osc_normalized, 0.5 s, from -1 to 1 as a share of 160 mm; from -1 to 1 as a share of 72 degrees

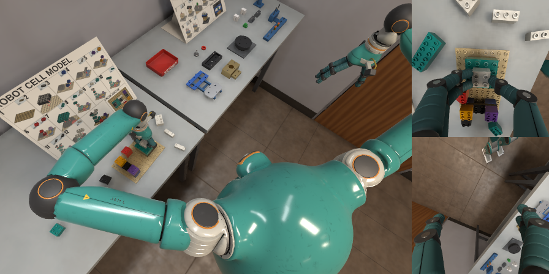R 333 -383 344, 1 0 -100, 40 92 0, 126, tips 0 -75 146, 12 74 147, -12 74 147. L 414 326 69, 2 2 -100, -78 -63 -3, 25, tips 0 22 144, 12 -20 146, -12 -20 146. Base. Camera 26 295 875, 38 -24 -89, -32 -94 12

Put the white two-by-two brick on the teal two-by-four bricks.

[0.000, 0.000, 0.000, 0.000, 0.000, 0.000, -1.00, 0.000, 0.000, 0.000, 0.000, 0.000, 0.000, 0.000, 0.000, 0.000, -0.004, 0.000, -0.030, 0.000, 0.000, 0.000, 0.84, 0.000, 0.042, 0.027, 0.000, -0.039, 0.019, 0.000, -0.038, 0.022, 0.000, 0.000, 0.000]
